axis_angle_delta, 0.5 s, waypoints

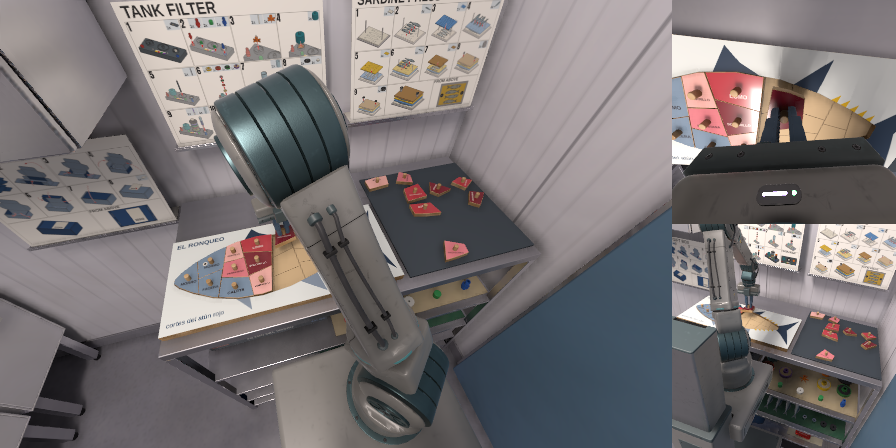R 493 132 80, 0 -1 -100, 16 -99 1, 12. Base. Head -17 49. Camera -2 128 641, 63 -19 -75, -29 -96 0

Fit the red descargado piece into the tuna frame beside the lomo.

position: 0.3 1.3 -1.4; rotation: 0.23 -0.07 0.97 2.1; gripper: 0.0
base: 0.0 0.0 0.0
